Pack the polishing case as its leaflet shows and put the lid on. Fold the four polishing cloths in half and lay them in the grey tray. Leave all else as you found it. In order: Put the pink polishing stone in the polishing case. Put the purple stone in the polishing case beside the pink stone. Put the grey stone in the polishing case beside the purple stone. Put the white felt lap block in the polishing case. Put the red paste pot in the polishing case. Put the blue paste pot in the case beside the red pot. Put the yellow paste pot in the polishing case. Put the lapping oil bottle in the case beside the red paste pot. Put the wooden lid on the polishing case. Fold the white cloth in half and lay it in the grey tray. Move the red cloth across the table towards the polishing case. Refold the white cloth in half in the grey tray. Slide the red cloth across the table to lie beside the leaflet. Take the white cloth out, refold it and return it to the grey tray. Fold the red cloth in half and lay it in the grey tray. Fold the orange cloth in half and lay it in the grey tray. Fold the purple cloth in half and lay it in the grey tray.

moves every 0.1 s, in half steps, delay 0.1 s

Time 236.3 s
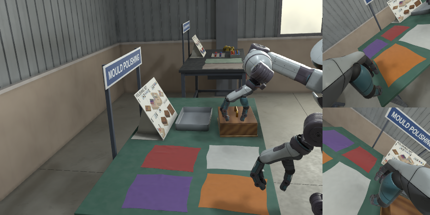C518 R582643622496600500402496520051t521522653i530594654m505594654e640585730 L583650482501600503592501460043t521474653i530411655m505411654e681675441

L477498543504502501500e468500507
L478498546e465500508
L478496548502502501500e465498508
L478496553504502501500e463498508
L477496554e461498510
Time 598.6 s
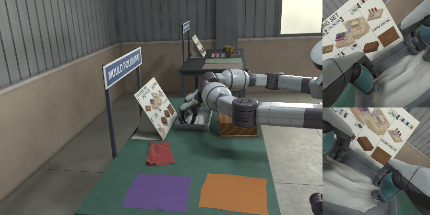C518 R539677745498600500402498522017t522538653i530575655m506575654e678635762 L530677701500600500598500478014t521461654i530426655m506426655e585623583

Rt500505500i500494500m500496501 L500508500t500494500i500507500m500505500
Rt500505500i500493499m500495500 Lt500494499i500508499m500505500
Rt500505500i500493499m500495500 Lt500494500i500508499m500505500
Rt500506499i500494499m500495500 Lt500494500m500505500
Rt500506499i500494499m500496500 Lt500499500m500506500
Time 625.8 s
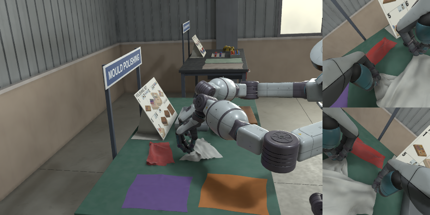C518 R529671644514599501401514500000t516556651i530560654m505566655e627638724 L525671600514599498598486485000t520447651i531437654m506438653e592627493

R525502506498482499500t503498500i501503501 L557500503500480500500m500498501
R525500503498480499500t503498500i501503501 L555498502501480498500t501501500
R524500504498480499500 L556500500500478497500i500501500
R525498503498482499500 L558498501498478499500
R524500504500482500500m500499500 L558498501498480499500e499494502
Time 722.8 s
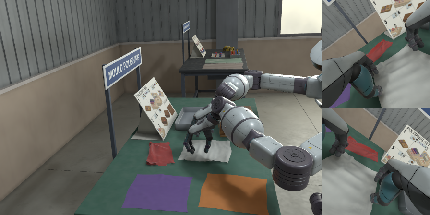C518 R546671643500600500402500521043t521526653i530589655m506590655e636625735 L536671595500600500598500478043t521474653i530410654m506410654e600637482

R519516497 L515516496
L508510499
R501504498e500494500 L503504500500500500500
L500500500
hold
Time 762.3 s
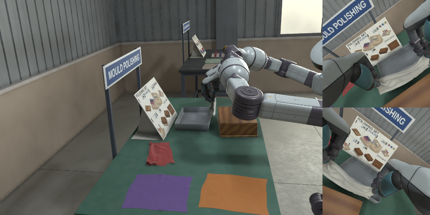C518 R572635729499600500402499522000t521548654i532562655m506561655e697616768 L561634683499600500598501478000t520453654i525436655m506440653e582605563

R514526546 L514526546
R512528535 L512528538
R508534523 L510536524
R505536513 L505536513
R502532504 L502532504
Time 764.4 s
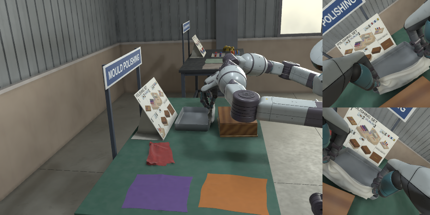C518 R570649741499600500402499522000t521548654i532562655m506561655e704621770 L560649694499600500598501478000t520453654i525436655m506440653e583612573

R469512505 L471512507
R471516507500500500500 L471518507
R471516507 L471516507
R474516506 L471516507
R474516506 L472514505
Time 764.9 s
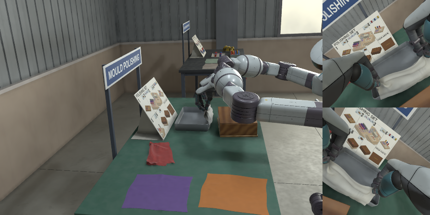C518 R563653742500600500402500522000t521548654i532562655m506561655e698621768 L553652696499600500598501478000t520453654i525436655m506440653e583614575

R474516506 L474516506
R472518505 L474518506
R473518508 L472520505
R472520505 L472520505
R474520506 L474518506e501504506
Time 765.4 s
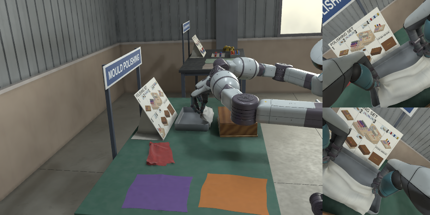C518 R556657744500600500402500522000t521548654i532562655m506561655e693623767 L546657697499600500598501478000t520453654i525436655m506440653e583617576

R474520506e483500496 L475518507
R475520507 L477520506
R475518504 L477522506
R478522504 L477522506
R477522506 L477522506
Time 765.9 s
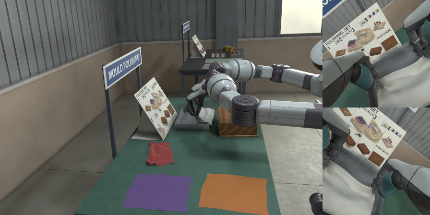C518 R550662745500600500402500522000t521548654i532562655m506561655e688624766 L539662698499600500598501478000t520453654i525436655m506440653e583619578

R478524504 L478524504
R478524504 L478524504
R479524505 L478526504
R479524505 L479524505
R479526505 L482526505e501508508
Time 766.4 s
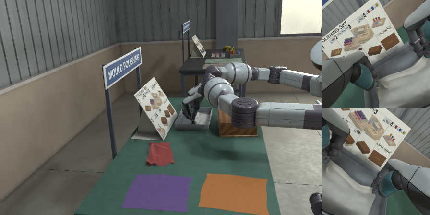C518 R544668746500600500402500522000t521548654i532562655m506561655e683626764 L534668700499600500598501478000t520453654i525436655m506440653e584622580

R481526503 L482526505e501506508
R482524505 L483524503
R485520504 L485520504
R489514502 L489514502
R493510503 L492510501
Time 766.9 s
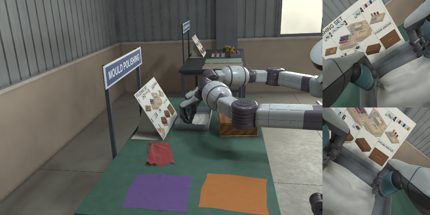C518 R540674747499600500402499522000t521548654i532562655m506561655e679628763 L530673701499600500598501478000t520453654i525436655m506440653e584625582

R497506500 L494506501
hold
L500500500
hold
hold
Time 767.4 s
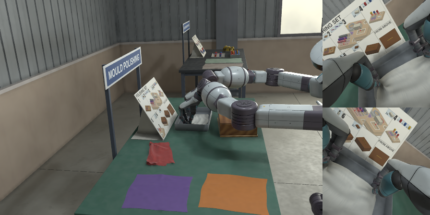C518 R539675747499600500402499522000t521548654i532562655m506561655e678629763 L529675701499600500598501478000t520453654i525436655m506440653e585626583

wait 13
R500504500m501492495 L502504501
R501508498t503520493i497491496m500497497 L503506500t504480492i503514495m500500499
Rt502503497i498506500m500509499 L503506500t502496497i504499499m500489501
Rt501490499i499516501m500519501 Lt501509499i503487501m500481502
Rt502486500i499515500m501516500 Lt501512500i502487499
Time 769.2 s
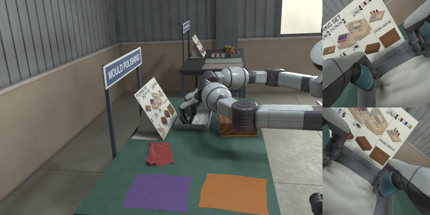C518 R539676747499600500402499522000t520549653i530567655m505567654e679629763 L529675701499600500598501478000t521453653i528434655m506434653e584626582

Rt500486501i500513499m500511500 Lt500513501i501485500m500489501
Rt500494500i500505499m500503499 Lt500505500i501493499
Ri500501500 Lm500498500
hold
hold
hold
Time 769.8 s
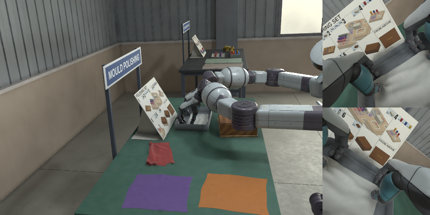C518 R539676747499600500402499522024t522536653i530580655m506580654e679629763 L529675701499600500598501478024t521464653i530419654m506420655e585626582

R502494501 L500494500
R502488501 L500488500
R502478501 L501478498
R503472500e502486501 L501472498
R503462500e502482501 L502462497
R503456500e502480501 L503458495
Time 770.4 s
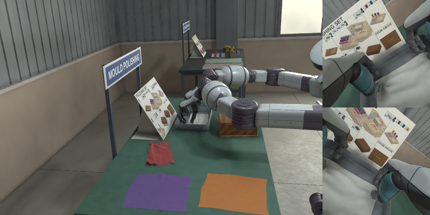C518 R540672747499600500402499522024t522536653i530580655m506580654e679628763 L529672701499600500598501478024t521464653i530419654m506420655e584624582

R502452497 L503454492
R505454493 L503454492
R503454492 L503452492e499468494
R503456492 L503454492
R502458494 L503460492
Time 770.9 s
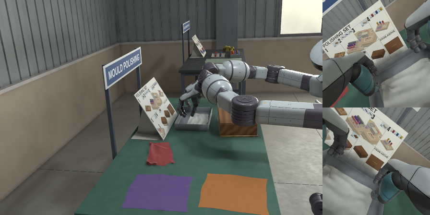C518 R540661746499600500402499522024t522536653i530580655m506580654e679624763 L530661699499600500598501478024t521464653i530419654m506420655e584619581

R502466494 L503468492
R502476497 L502476494
R502484497 L500482497
R501490498 L500490500
hold
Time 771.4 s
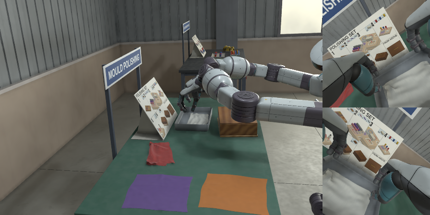C518 R541653745499600500402499522024t522536653i530580655m506580654e678621763 L530653697499600500598501478024t521464653i530419654m506420655e584614580

hold
hold
R497500490t500503500i500496499m500497500 L498500489t500497500i500502500m500504500
R497498481498498499500t500504500i500494499m500496500 L498498479t500495500i500503500m500505500
R494498464t500504500i500495500m500496500 L492498465i500503500m500505500
R492498455501496498500t500504500i500497500m500496500 L491498457500500497500t500496500i500503500m500505500e491496460
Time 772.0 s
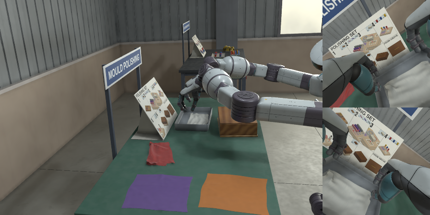C518 R541653743499600500402500521019t522538653i530577654m506578654e677621762 L530652696499600500598501478020t521462653i530421654m506423655e583614578

R490498442501496498500t500503500i500496500m500496500 L489498443500498497500t500497500i500503500m500505500
R488496433500496497500t500503500i500496500m500496500 L488496430500498497500t500497500i500503500m500505500
R486496419500496497500t500503500i500496500m500496500e463492484 L486496419500498497500t500496500i500504500
R484494408500494497500t499504500i500498500m500497500e461490482 L483494410500498497500i500504500e490500417
R482494400500492497500t500499500i500501500m500501500e454490478 L481496401498498496500i500504500e492498414
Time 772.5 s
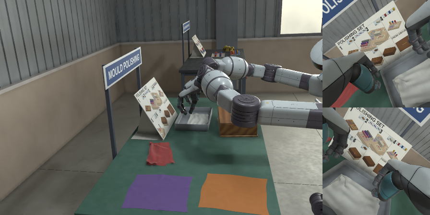C518 R538652729501600500402501518008t522543653i530571654m506572654e671621760 L528651681500600500598500479008t522456653i530426654m506430655e581615564

R482494400500494497500t500505499i500496499m500498500e452494474 L481494399498498496500i500501500e495498413
R481496399500494497500t500501500i500499500m500499500e449494472 L482496400498498496500t501492498i500504499m500503499e499504414
R478498399500492497500t500503500i500499500m500499500e447494468 L479498400500496497500t500501500i500499500m500500499e501504415
R477502401500492497500t501510497i500494498m500497498e444496465 L477504401499496494500t500495499i500503499m500501499e505506416
R474506401499490494500t499500500i500501500m500499500e441498462 L471512402499496494500t499503501i500500501m500498501e507510420
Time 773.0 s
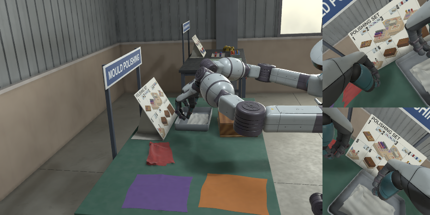C518 R534651703503600500401503512003t522546653i530568654m506570654e659619753 L523650656502600499598498481000t522451652i530431654m506432654e580615542

R471510402499490494500t499498501m500501501e438498456 L467516404499494494500e509510428
R468516402499488494500i500503501e438500452 L466520405499492494500e509512431
R468518402499488494500t500498501e438500449 L465520407499492492500e511514439
R467516404499488494500e437502446 L463522406499492492500e514514439
R467516404501490496500e440502443 L463522406499492494500e513512443
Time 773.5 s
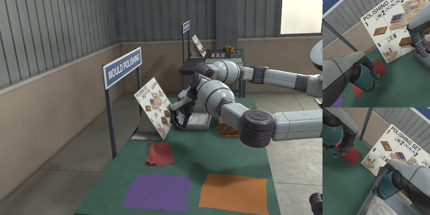C518 R527654678508600500400508503003t521547653i530570654m506570655e643618742 L516654632507600499599493487003t521453653i530430655m506430655e582618523

R467518404501490496500e439504440 L463526406499492494500e515512444
R469518405501488496500e443502438 L464528412499492494500e515514447
R467520411499488494500e446504438 L465536417499492494500e514518456
R469526422500490497500e454508443 L469542432498494496500e512520465
R470532438500492497500e463514452 L473546447500494497500e510520475
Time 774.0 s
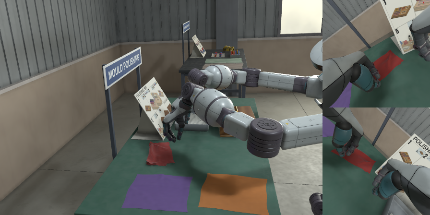C518 R519658655513599501401513493003t521546653i530570654m506570655e628619726 L507661609513599499599487493003t521453653i530430655m506430655e585622510

R474536457500494500500e474516464 L481548465
R477536470500494500500 L484544477500496500500
R482532480 L490534486
R488522486499496502500 L492524490
L496514495
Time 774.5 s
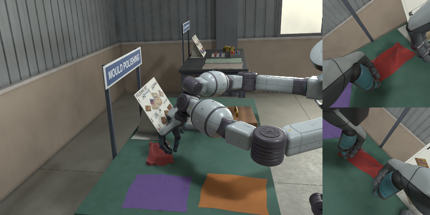C518 R513666644515599502402515488003t521546653i530570654m506570655e621622717 L502672600514599500599486497003t521453653i530430655m506430655e587627505

R498502499
L500498500
hold
hold
L498504499
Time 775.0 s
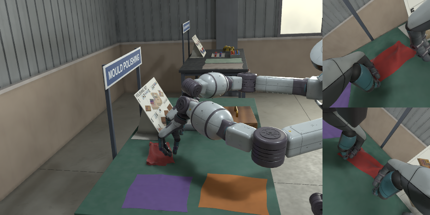C518 R512668643514599502402514487003t521546653i530570654m506570655e621623716 L502673600514599499599486497003t521453653i530430655m506430655e587628505

L498510499
L500516497
L500520497
L500518497
L498514499
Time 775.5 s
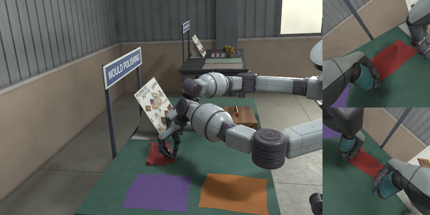C518 R512668643514599502402514487003t521546653i530570654m506570655e621623716 L501677599514599499599486497003t521453653i530430655m506430655e587629505

L498508499
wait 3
L500502500
L500504500
Li500499500
L500506500
hold
hold
L501504498
hold
hold
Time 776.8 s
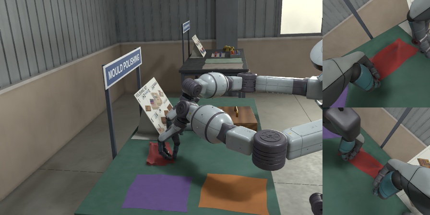C518 R512668643514599502402514487003t521546653i530570654m506570655e621623716 L501678599514599500599486497003t521454653i530431654m506430655e587631505

L500504500
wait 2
L503504500i499498500
L507504497m500500499
L512504494
L517506493i500500501
L521506490498502499500
L527506490m500500501
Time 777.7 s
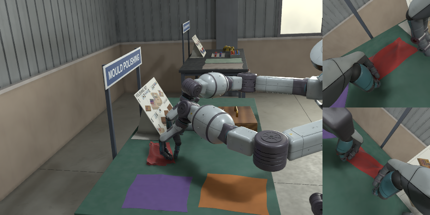C518 R512668643514599502402514487003t521546653i530570654m506570655e621623716 L503678598513599500599487497004t521454653i529427655m506430654e588631503

L528508488500502497500i500505499
L528508488500502497500i500506498
L528506488
L528504488498502499500i500504498
L528502488
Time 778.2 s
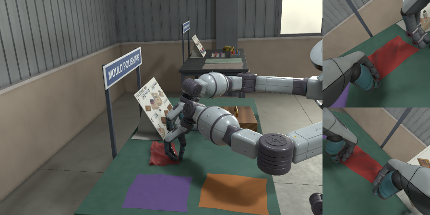C518 R512668643514599502402514487003t521546653i530570654m506570655e621623716 L509678596513599500599487496003t521454653i530430655m506430655e590631497

L527502490
L526502491501502498500i500499501
L523504492i500498501
L520504492
L516506494498502499500i500499500
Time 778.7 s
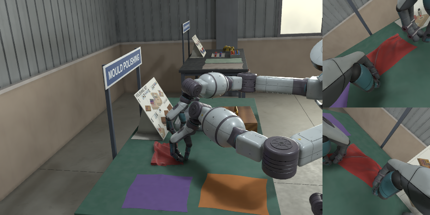C518 R512668643514599502402514487003t521546653i530570654m506570655e621623716 L516678593513599500599487494003t521454653i530431654m506430655e593632492

L511506495
hold
hold
hold
R496506495500502500500 L498502496
R494510491 L493496495i500502500
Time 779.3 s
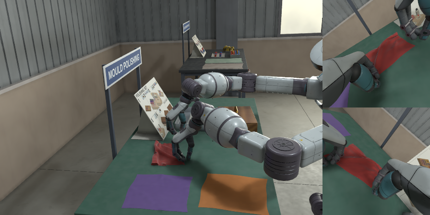C518 R512668643514599502402514487003t521546653i530570654m506570655e621623716 L518678592513599499599487493004t521454653i530429655m506430655e594632491

R490518483500504500500 L485488494
R487520481500506500500 L475482494
R484524477500508500500 L466486493500498500500
R482526477500508500500 L461494492i500499500
R483528479 L463504494500498500500e494494513
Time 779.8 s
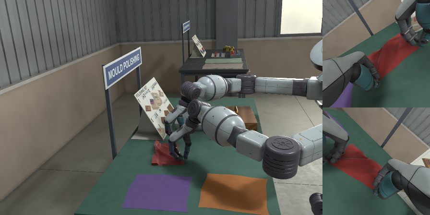C518 R509671639514599501401514491003t521546653i530570654m506570655e618625712 L513676591514599499599486494003t521454653i530431655m506430655e593631492

R488528486500504500500 L470512494500498500500
R493524493 L481514496
R500520497 L490514498
R500512500 L496510499
hold
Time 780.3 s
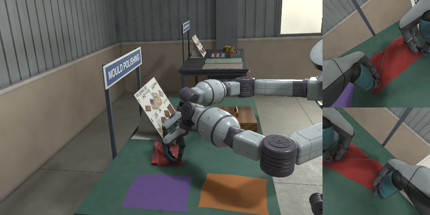C518 R506678636514599500401514494003t521546653i530570654m506570655e616628708 L507678590514599499599486495003t521454653i530430655m506430655e592631495

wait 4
L501504498
hold
L500506500
R500506500 L500506500
hold
hold
Ri500501501
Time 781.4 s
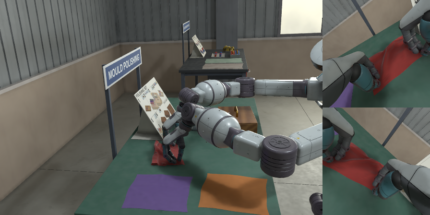C518 R506678636514599500401514494003t521546653i530569655m506570655e616628708 L507678590514599499599486495003t521454653i530430654m506430655e592632495

Li501499500
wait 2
R503506500
R506506499i500502500 L504506501i500500501
R511506498 L508504499
R517506497501502498500 L514506498500502500500
R522506496 L517508497
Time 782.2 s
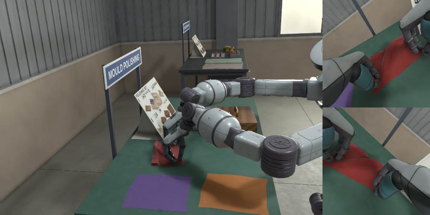C518 R508678636513599500401513494005t521546653i530572655m506570655e617628709 L507678589513599499599487495004t521454653i530428656m506431655e592632494

R528506495501502498500i500498499 L521508495500504497500i499503499
R531506495i500497499 L522508496
R531506495501502498500i500497499 L525506496i499504498
R531504495501502498500 L523506494498502499500i500504498
R531504495500504497500i500497500 L523504494498504499500
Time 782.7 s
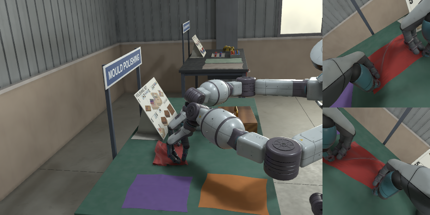C518 R514678635513599500401513496004t521546653i530571655m506570655e619629713 L512678588514599499599486493003t521454653i530430655m506431655e594632491

R532504493 L522502496
R531504495501502498500 L522502496501504498500
R531506495501502498500 L521502495
R531504495i500498499 L521504495
R532504493500502497500 L522504496498502499500i500499501
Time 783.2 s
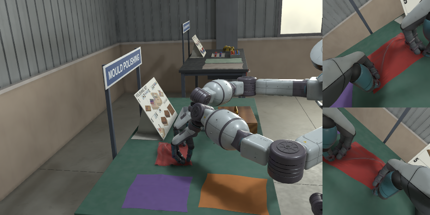C518 R521678633513599500401513499004t521546653i530570655m506570655e621629716 L518678587513599499599487490002t521454653i530432654m506430655e596633487

R531504495500504500500 L522504496498504499500
R531504495 L522504496
R529504493501502498500 L522508493501504498500
R527504492500502497500 L521508495i500502499
R523504494 L519506494
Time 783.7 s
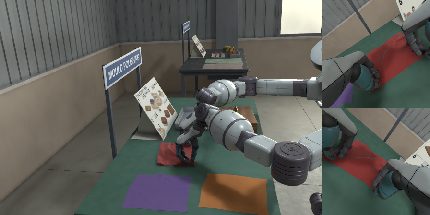C518 R528678632513599500401513501003t521546653i530569654m506570655e623630720 L523678586513599498598487488004t521454653i530429655m506430655e598633484

R519504497i501499500 L515506496500502497500i500503499
R516504499501502498500 L511506498
R511504498 L508506499
Ri500499499
hold
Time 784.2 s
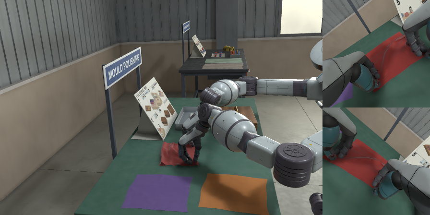C518 R532678631513599499401513503003t521546653i531569655m506570655e624630721 L525678585513599499598487487003t521454653i530430655m506430655e599634482

Li500503499
Ri499500500
hold
R504504501 L503504500i499502499
R508504499 L507504500498502499500
R514504498 L511504498
R519506497500502500500i500499500 L515504496500502500500i500499501
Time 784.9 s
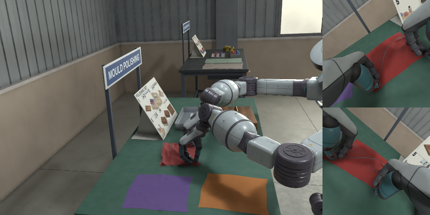C518 R533678631514599499401514503004t521546653i530570654m506570655e625631721 L526678585514599498598486486002t521454653i529432654m506430655e599634481

R524504497501504498500 L519504494500502500500i501498501
R528506495500504497500 L523504494
R532506493500502497500 L525506496500504497500
R532506493501504498500i500498500 L525506496500504497500
R533504491501504498500 L526506494500504497500i500503499
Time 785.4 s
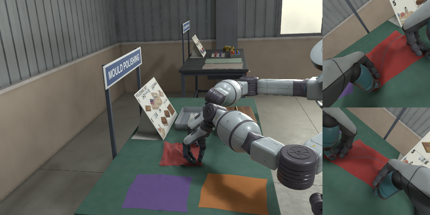C518 R539678630513599499401513505004t521546653i530571655m506570655e626631723 L531678584513599498598487484004t521454653i530428655m506430655e601634479

R533506491i500497499 L526506494498504499500i500504499
R535506492500502497500i500496499 L526506494
R533504494501504498500 L526504494500504497500i499504499
R533504494501504498500 L526504494500504497500
R532504493501504498500i500498499 L525504493
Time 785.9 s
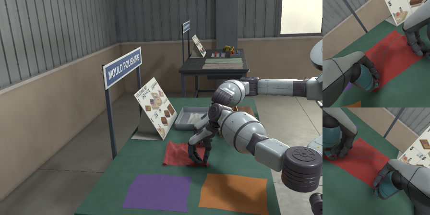C518 R547678628513599499401513509003t521546653i530569655m506570655e628632725 L537678583513599497597486481003t521454653i530431654m506430655e604634475

R533504491 L525504493500504500500
R533504491500504497500 L525504496
R532502493i501500500 L525504496500504497500
R532502493501504498500 L526504494500504497500i501500500
R532504493500504500500i500501500m500499500 L525504493
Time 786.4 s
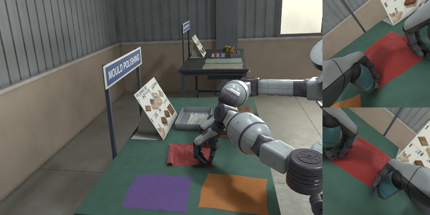C518 R555678626514599498402514512003t521546653i530568654m506570655e629633726 L543678582513599497597486478002t521454653i529432654m506430655e607634472

R532504493i500501500 L526504494500502500500m500500499
R532504493501504498500 L526506494498504499500
R531504495 L525504496
R526506494 L521504495500504497500
R522506496500502497500i499499500 L518504495i499502499
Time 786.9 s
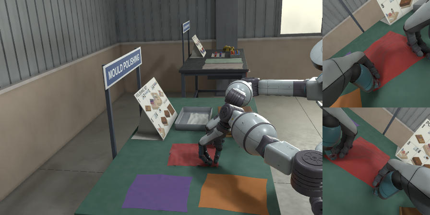C518 R562678625513599498402513515004t521546653i530571655m506569655e629634727 L549678580513599496596486476003t521454653i530430655m506431654e609635469

R518504495 L514504498m500500501
R514506498i499497499 L510504500
R508506499501500498500
Ri500496499
hold
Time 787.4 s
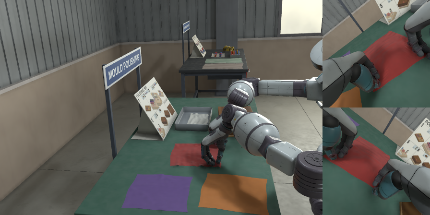C518 R565678624513599498402514516004t521546653i529570655m506569655e630634728 L551678580514599496596486475003t521454653i529431654m506430655e610635468

hold
R500500500 L500498500500500500500i500500501
R499494502500502500500 L500494500
R497488500 L497488500i501500500
R497484500500502500500i500501500 L496482499500498500500
R497484500 L497482500i500499500
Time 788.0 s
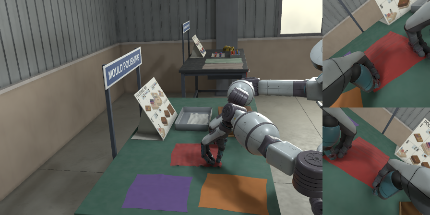C518 R565677624513599497402514517002t521546653i529568654m506569655e630634727 L551677580514599496596486475003t521454653i530431655m506430655e610634468

R496488502500502500500 L497486500500498500500
hold
hold
R500500500
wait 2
R494500501t500497500i500504501m500504500 L494500501t500503500i500497500m500496500
